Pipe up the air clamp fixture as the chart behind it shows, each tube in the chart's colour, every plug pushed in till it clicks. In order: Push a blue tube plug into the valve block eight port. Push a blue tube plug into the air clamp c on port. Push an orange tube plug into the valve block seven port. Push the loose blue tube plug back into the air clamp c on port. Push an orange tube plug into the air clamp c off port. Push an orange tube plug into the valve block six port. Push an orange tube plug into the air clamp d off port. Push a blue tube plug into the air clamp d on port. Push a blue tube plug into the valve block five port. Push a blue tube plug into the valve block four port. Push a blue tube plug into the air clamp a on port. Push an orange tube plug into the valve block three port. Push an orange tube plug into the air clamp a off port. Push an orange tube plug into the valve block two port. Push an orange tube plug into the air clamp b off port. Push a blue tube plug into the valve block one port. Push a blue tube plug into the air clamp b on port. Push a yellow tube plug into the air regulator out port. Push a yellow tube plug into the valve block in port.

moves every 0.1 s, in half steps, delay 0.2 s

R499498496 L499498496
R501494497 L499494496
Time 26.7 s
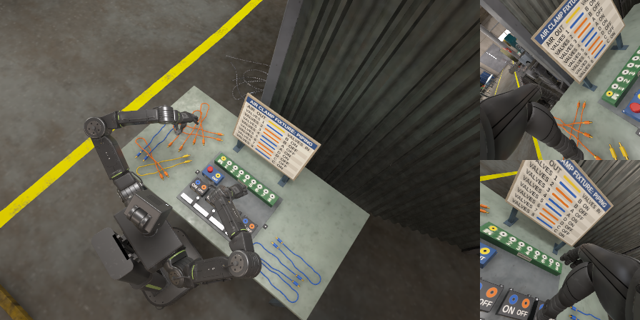C564 R526841369500600500579500562080t513490603i518589604m503590605r489590602l476588586e532779284 L468829449500600500421500438081t513510603i518411604m503410605r489410602l476412586e376797422

R501480497e501484502 L499480496e503480501
R501464497e501466502 L499462498e503464501
R499446496e500450500 L499444498e502448499
R499436496e499446498 L498436497e503440498
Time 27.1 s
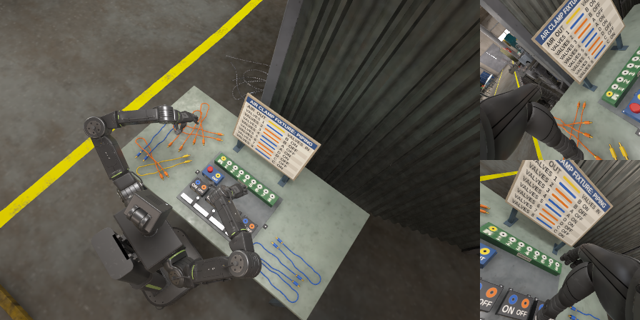C564 R526839369500600500579500562080t513490603i518589604m503590605r489590602l476588586e532779284 L468828449500600499421500438081t513510603i518411604m503410605r489410602l476412586e376796422

R498436497e499446498 L499436496e503440498
R498442497e500448500 L499440496e503444501
R501446497e501448502 L501444497e503446501
R501448497e501448502 L501448497e501446502
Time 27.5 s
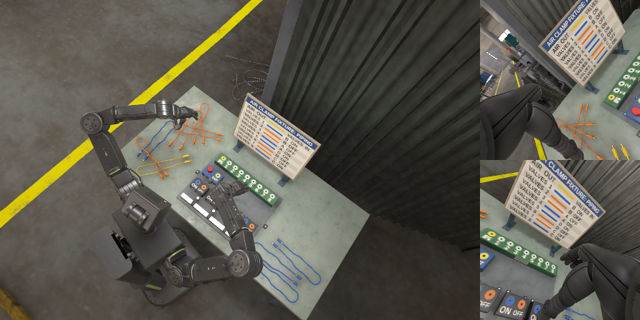C564 R526829369500600500579500561080t513490603i518589604m503590605r489590602l476588586e532770284 L468818449500600499422500438081t513510603i518411604m503410605r489410602l476412586e376788422

R501458497e502448503 L501458497e499450503
R498474497e503462505 L499472496e499466503
hold
hold
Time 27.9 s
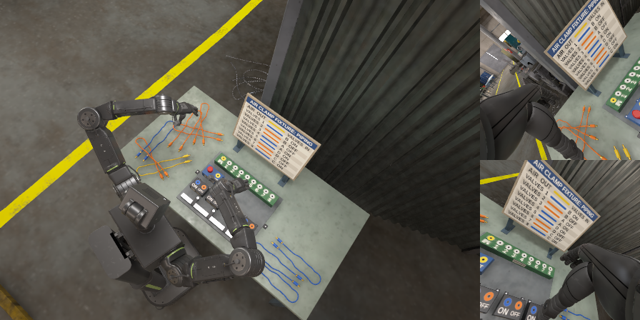C564 R526821369500600500579500562080t513490603i518589604m503590605r489590602l476588586e532761284 L468810449500600500422500438081t513510603i518411604m503410605r489410602l476412586e376779422

R501496497
hold
hold
hold
L498498497
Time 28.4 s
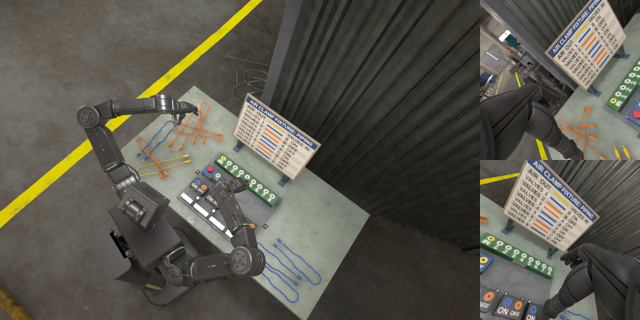C564 R526820369500600500579500562080t513490603i518589604m503590605r489590602l476588586e532759284 L468809449500600499422500438081t513510603i518411604m503410605r489410602l476412586e376777423

Ri499500500m500490501r500495501l500499500
Ri497500500m500463490r500472498l501485506
Ri496500500m501451469r501448478l504459500
Ri496500500m502463462r502454460l506448478
Rm501484471r501475459l504464462
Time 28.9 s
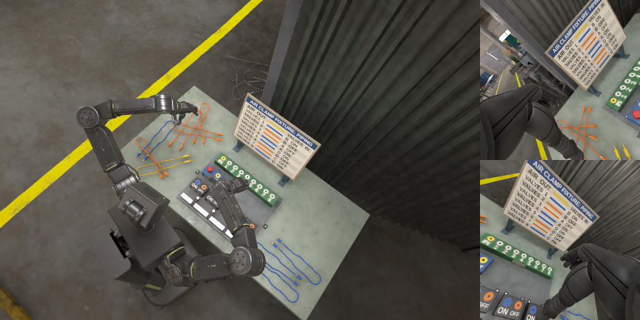C564 R526820369500600500579500562079t513490603i517589604m503574605r489580603l477584588e532759284 L468809449500600499421500438081t513510603i518411604m503410605r489410602l476412586e376777423

Rm501496488r501494475
Rm500498494l500499483
Rm500500496r500500496l501500496
R506502491499494498500t500505501i500491501m500500497l501500497 L498500497497500502500t500495501i500505501m500505500r500505500l500503502
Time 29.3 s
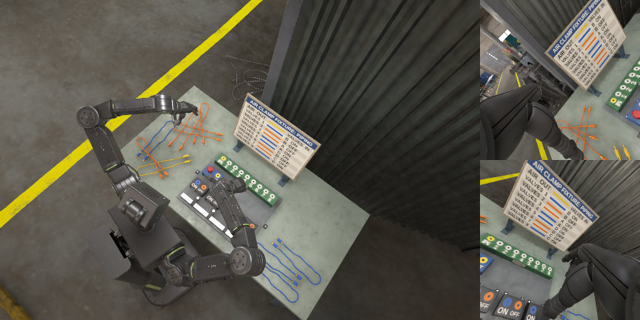C564 R526820369500600500579500561061t513489603i513589604m505537566r491534559l482533557e532759284 L468809449500600499421500438081t513510603i518411604m503410605r489410602l476412586e376777423

R519504478498482497500t500510501i500485501 L494506499488502510500t500490501i500510501m500511500r500511500l500508504
R538510460494466494500t500512501i500485501l500500498 L487516502476504518500t500489501i500513501m500512500r500512500l500509504
R558516440491446489500t500513500i500487500 L476530504462504525500t500488500i500511500m500512500r500512500l501509504e529482505
R578528422487434484500t500512500i500487500 L458546506452506525500t500489500i500511500m500512500r500512500l501508502e518492505
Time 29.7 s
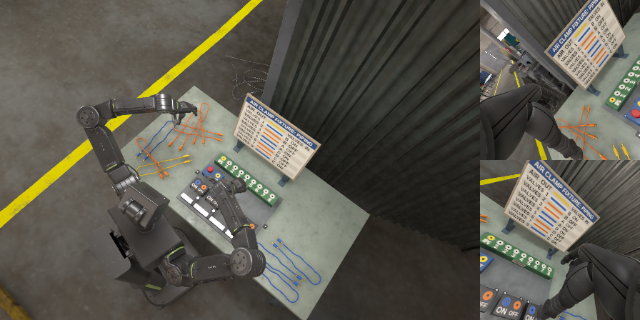C564 R527821369501600499577500564051t513494604i513580605m505537562r492534555l482533551e533760283 L467809449498600497421497438076t513505604i518417605m503416605r490415602l476416588e376777423

R591544409486430478500t500512500i500488500 L435566510447508514500t500489500i500511500m500512500r500512500l500511501e488516503
R598562402486438476500t500512500i500495500 L413584514446508498500t500488500i500511500m500512500r500512500l500513500e453552502
R595580401487452473500t500510500i500495500e520608389 L396596516448506484500t500489500i500510500m500511500r500510500l500511500e428584497
R590592407488468472500t500500499e514618402 L396596513457508471500t500492500i500506500m500505500r500505500l500506500e419600489
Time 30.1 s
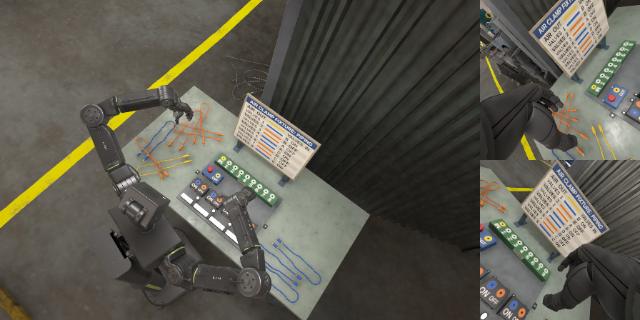C564 R539825358509599495551500586027t513510605i513563605m505536562r492534555l482533550e539770266 L461816450485595473421472445047t513491605i518432606m503431605r490431602l477428592e378776423

R584596413490480471500t501512497i502482496m500500498r500500499l500500499e507614416 L410590509467510462500t500497500i500504500m500503500r500503500l500503500e424580476
R584598416491488472500t500503500i500499500m500501500r500500501l501500500e496608426 L430578503477510455500e437546467
R585602415491492472500t501510499i501491498m500500499r500501500e485596431 L450560500491508453500t500493498i500505499m500504499l500501500
R589608413491492472500t502520494i503484493m500500498r500500498l500500498e476592432 L466542499499506455500t500498500i500500499m500501500r500501500
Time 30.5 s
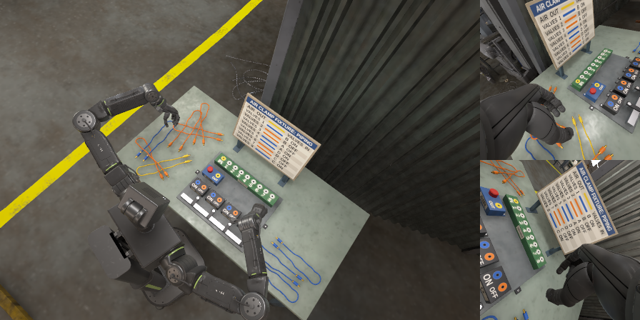C564 R555839342526596493530499595015t513518604i513555605m505536562r492534555l482533550e542789248 L445831452497586449415471456027t513481605i518441606m503441605r490440602l477439592e365790422

R591612409490492471500t499498501i499505501m500500501r500501500l499500500 L477528498505504463500i500499500
R591612409492492469500r500500501l500500501 L484518498506502472500
R591612409492492469500 L490510499505500482500t500501500
R589612410493492468500
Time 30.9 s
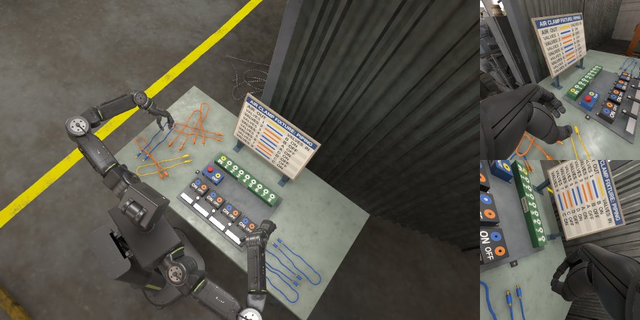C564 R570856328541591490525499597000t514532602i516544602m505537560r492534554l482533549e539805237 L439840452516583446408492461023t513478604i518443605m503443605r490442602l477440592e358793416

R589612410493492468500t500498500 L499500498501500497500
R591612409493494468500
R592610408492500469500
R592606408493510471500
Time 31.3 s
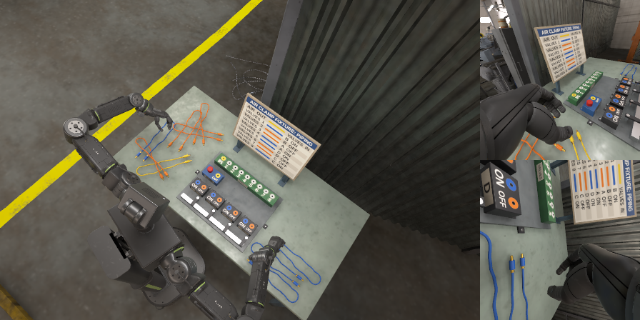C564 R586874314556582489521499598013t512521605i513557605m505537562r492534556l482533550e534812230 L438841452523582448408500461024t513479604i518442605m503442605r490442602l477440592e356793414

R595596411491528472500
R592580418492544474500
R580558433493554476500
R565538450494554480500
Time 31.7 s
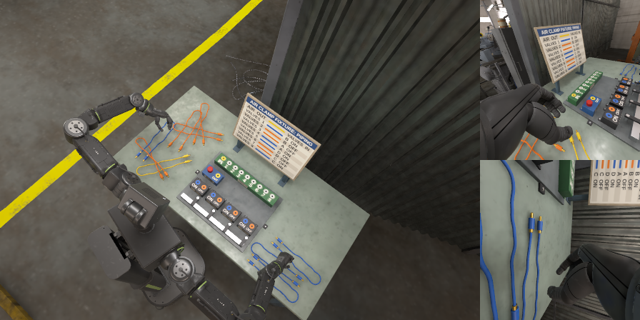C564 R602892298568571482525501597013t512521604i513557605m505537562r492534556l482533550e535816232 L438841452523582447408500461024t513479604i518442605m503442605r490442602l477440592e356793415

R548524464496546486500
R534514475496536491500
R520506487
R509502496501512497500
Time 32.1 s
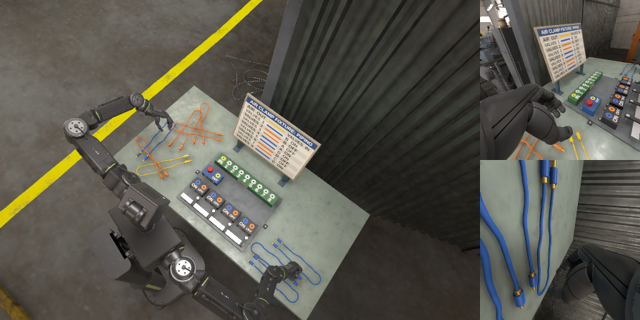C564 R613900288568563462549501587013t512521604i513557605m505537562r492534556l482533550e541821240 L439841452522582447408500461024t513479604i518442605m503442605r490442602l477440592e356793415

hold
hold
hold
hold
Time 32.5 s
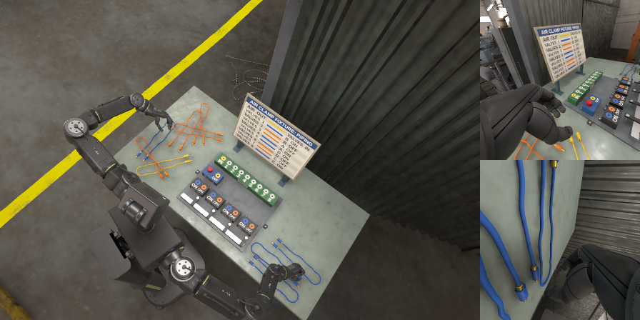C564 R617901285564560453560500580013t512521604i513557605m505537562r492534556l482533550e542822243 L438841452522582447408500461024t513479604i518442605m503442605r490442602l477440592e356793414

hold
hold
R499498498 L495498496
hold
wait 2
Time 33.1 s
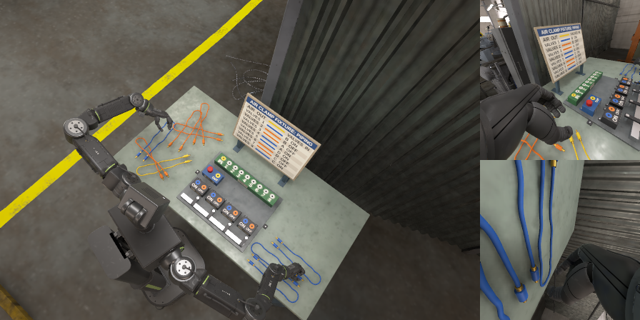C564 R617901285564560452560500580013t512521604i513557605m505537562r492534556l482533550e542822243 L438841452522582447408500461024t513479604i518442605m503442605r490442602l477440592e356793414

R499498498 L499498498
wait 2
R497504499
R496512501500498500500
R496526501
R496540501499496498500
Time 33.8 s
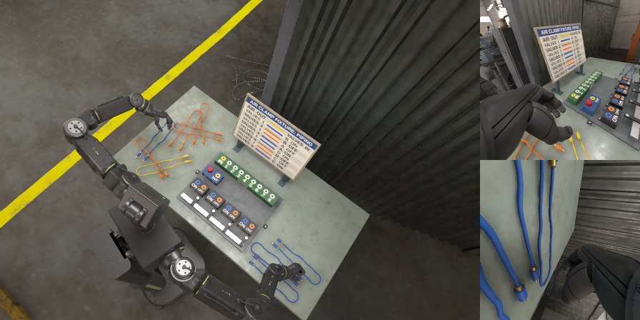C564 R617901285564561452560500580013t512521604i513557605m505537562r492534556l482533550e542822243 L438841452522582447408500461024t513479604i518442605m503442605r490442602l477440592e356793414

R496544501
R496538501
R497526499
R497514499
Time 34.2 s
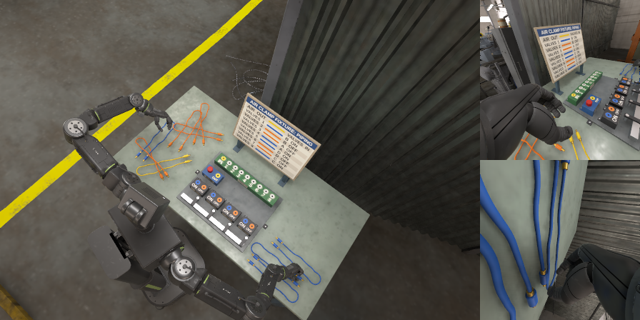C564 R616906285565560453559500581013t512521604i513557605m505537562r492534556l482533550e543825246 L438841452522582447408500461024t513479604i518442605m503442605r490442602l477440592e356793414

hold
hold
hold
R499504498
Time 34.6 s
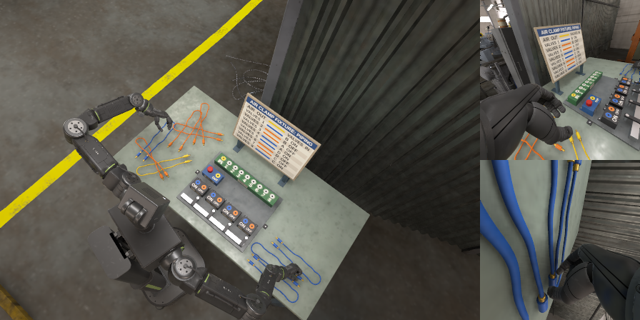C564 R616910286565560453558500581013t512521604i513557605m505537562r492534556l482533550e544827247 L438841452522582447408500461024t513479604i518442605m503442605r490442602l477440592e356793414

R499508498
R499510498
R499508498
hold
hold
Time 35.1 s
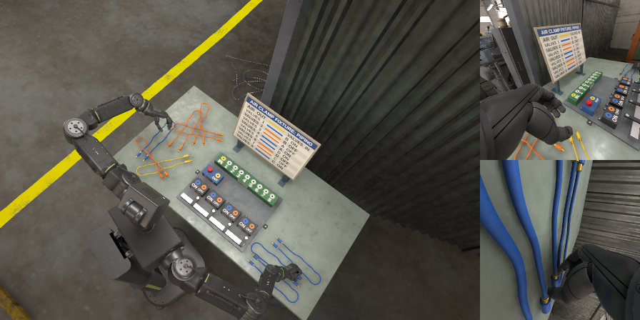C564 R616911285565560453558500581013t512521604i513557605m505537562r492534556l482533550e544827248 L438841452522582447408500461024t513479604i518442605m503442605r490442602l477440592e356793414

hold
R499500498
R499502498
R499504498
R499504498
R499504498i500501500
hold
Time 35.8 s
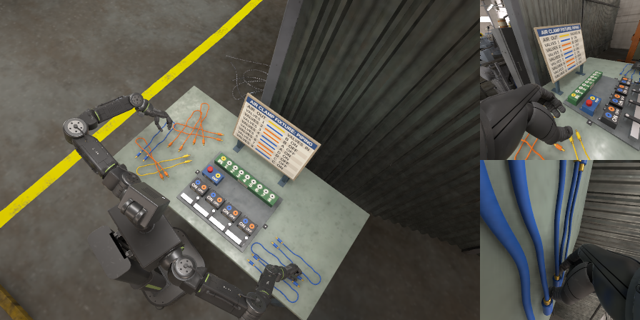C564 R616912285565560453558500581013t512521604i513557605m505537562r492534556l482533550e544828248 L438841452522582447408500461024t513479604i518442605m503442605r490442602l477440592e356793414

hold
R499494498t502499500
R499486498
R499484498
hold
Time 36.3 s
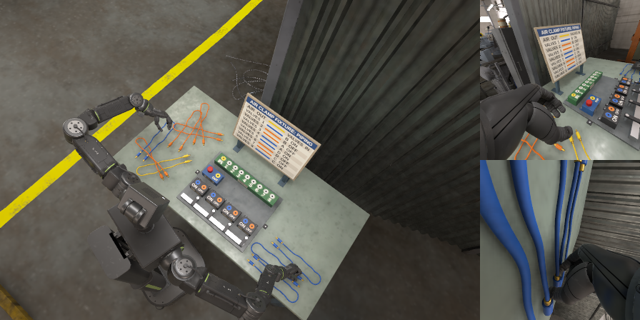C564 R616912286565560453558500581014t512521604i512558605m505537562r492534556l482533550e544828248 L438841452522582447408500461024t513479604i518442605m503442605r490442602l477440592e356793414

Rt499500500
hold
hold
R502504499
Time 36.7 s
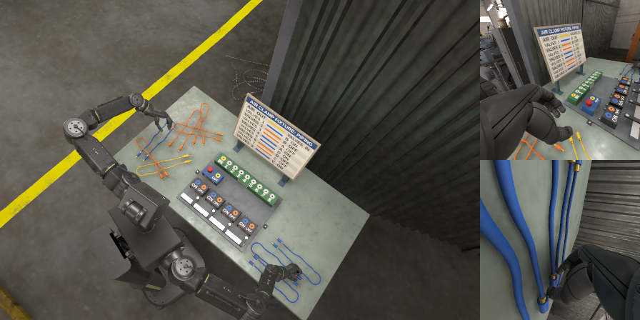C564 R616910286565560453558500581015t513520604i513558605m505537562r492534556l482533550e544827247 L438841452522582447408500461024t513479604i518442605m503442605r490442602l477440592e356793414

R503508498499502503500t500502500i500497500
R503508498t500505500i500495500
Ri500495500
R502502499500500500500t500504500i500495500
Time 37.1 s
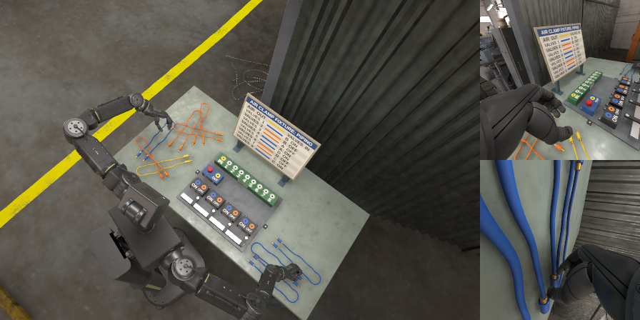C564 R616911285565560453559500581013t513521604i513557605m505537562r492534556l482533550e544827248 L438841452522582447408500461024t513479604i518442605m503442605r490442602l477440592e356793414

R499498498t500504500i500495500
R499494498t500504500i501495500
R499492498t500501500i500497500
R499492498t501510497i502489496m500500499r500500499l500500499
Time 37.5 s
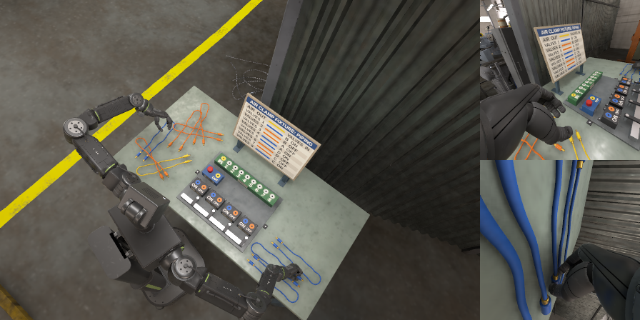C564 R617912285564560453559501581006t513526604i513551606m505537562r492534556l482533550e544828248 L438841452522582447408500461024t513479604i518442605m503442605r490442602l477440592e356793414

Rt502520492i504480491m500500497r500500497l500500498
Rt503527488i505474486l501500498
Ri505476487m500500497l501500498
Rt503527488i505475487m500500497r500500498l501500498
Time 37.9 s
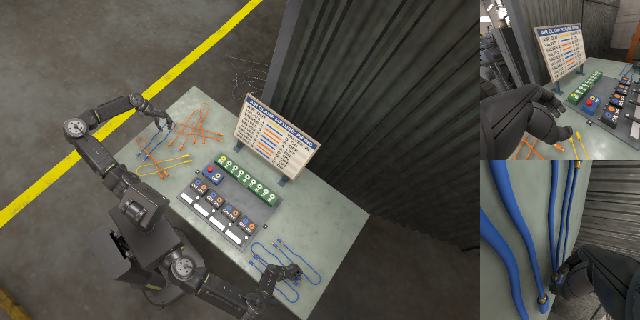C564 R617911285564560453559501581003t513527604i513549605m505537561r492534554l482533549e544827248 L438841452522582447408500461024t513479604i518442605m503442605r490442602l477440592e356793414

Rr500500498
R498486504501502502500m500500497r500500498l500500498
R496462512506504506500
R493430529513508516500m500500498r500500498l500500498
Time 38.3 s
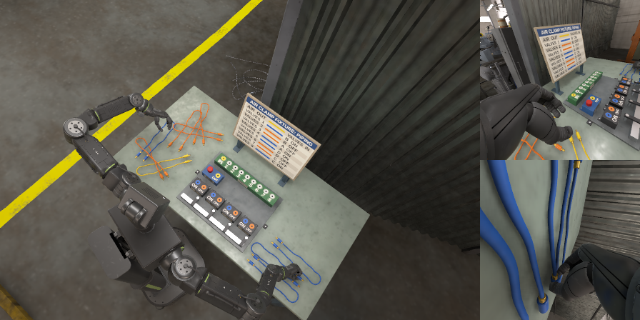C564 R617910285564560453559501581002t513528604i514548605m505537557r492534552l483533547e544827248 L438841452522582447408500461024t513479604i518442605m503442605r490442602l477440592e356793414

R486398552523516528500m500500498r500500498
R481380573531522537500
R476376588538526542500m500500498r500501498l500501499
R471388598541526545500e512454514
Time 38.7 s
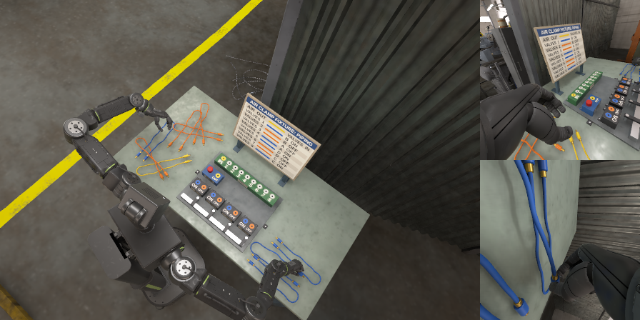C564 R615899291555570454564500577003t513528604i514548605m505537555r492534549l482533545e543822244 L438841452522582447408500461024t513479604i518442605m503442605r490442602l477440592e356793414

R469408609545526542500e520458530
R466432619546526541500
R462456628548528540500
R460478635549528537500t505527488m500501499r499501499l500501499
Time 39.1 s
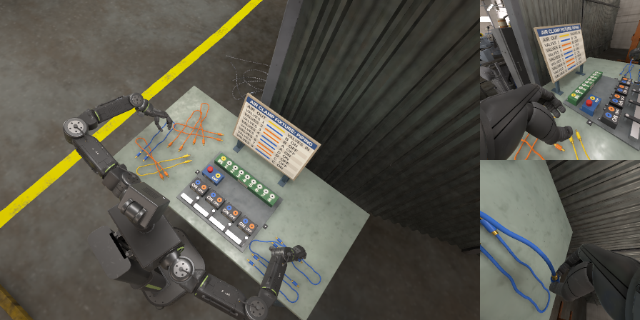C564 R610883308530590467575500566003t512528604i514548605m505537553r492535548l482534544e544814245 L438841452522582447408500461024t513479604i518442605m503442605r490442602l477440592e356793414

R457494638550528536500
R455504642551526533500
R453508643553526530500e521518575
R453512643555526529500
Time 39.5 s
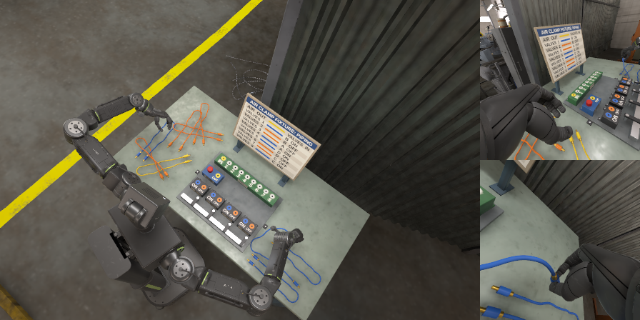C564 R603879331506599491584500554003t513527604i514548605m505538552r491535547l482535543e549813255 L438841452522582447408500461024t513479604i518442605m503442605r490442602l477440592e356793414

R452512642555528526500
R452516642557528525500
R452520642559528521500
R455526631555526519500
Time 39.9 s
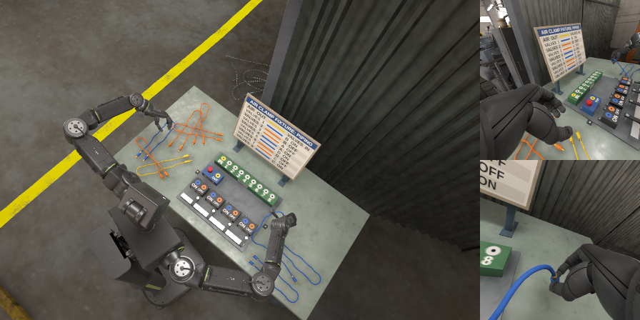C564 R595881356491597521592500540003t512527604i514548605m505538552r491535547l482535543e552817267 L438841452522582447408500461024t513479604i518442605m503442605r490442602l477440592e356793414

R458530614550522515500e491566563
R465530592543518510500e488562554
R473526571533514507500
R480518547524510503500
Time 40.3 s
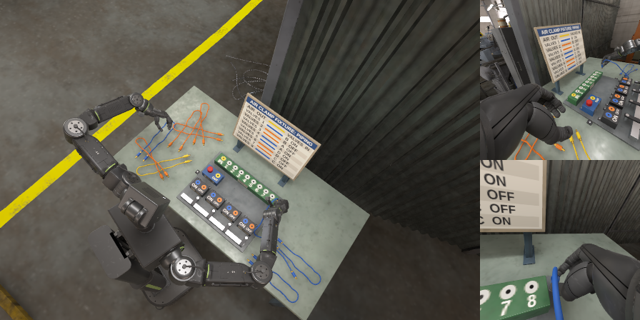C564 R588885379486585550596500526003t512527604i514548605m505538552r491535547l482535543e552826279 L438841452522582447408500461024t513479604i518442605m503442605r490442602l477440592e356793414

R489510524
hold
hold
hold
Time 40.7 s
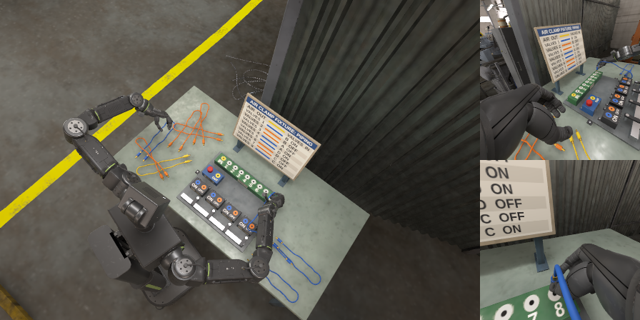C564 R585888387487578561598500521003t512527604i514548605m505538552r491535547l482535543e550834284 L438841452522582447408500461024t513479604i518442605m503442605r490442602l477440592e356793414

hold
Rt506527487r500501500
hold
hold
